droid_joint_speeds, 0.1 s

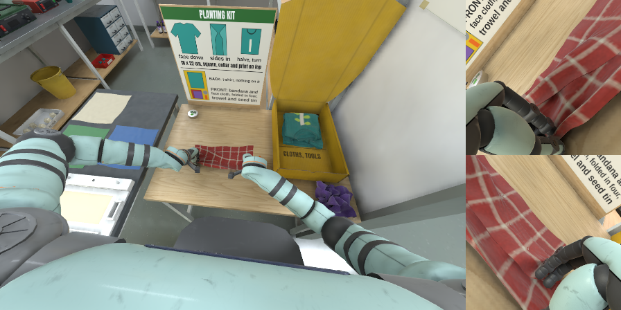R joints 25 11 -50 93 20 -88 79, 420 -7 805, 0 0 -100, 99 11 0, 38, tips 12 14 105, 18 65 105, 3 65 105. L joints 53 57 -93 104 26 -55 109, 432 225 793, -1 0 -100, -100 9 1, 0, tips 14 -31 106, 18 -43 106, 3 -43 105. Torso joints 327. Base. Head 7 55. Camera 87 9 1442, 52 7 -85, 12 -99 0

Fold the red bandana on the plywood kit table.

[0.15, 0.26, -0.12, 0.10, 0.33, 0.37, -0.55, 0.53, 0.000, 0.000, 0.000, 0.000, 0.000, 0.000, 0.000, 0.000, 0.000, 0.00, 0.00, 0.00, 0.00, 0.00, 0.00, 0.00, 1.00, 0.000, 0.000, 0.000, 0.000, 0.000, 0.000, 0.000, 0.000, 0.000, 0.000, 0.000, 0.000, 0.00, 0.00, 0.00]
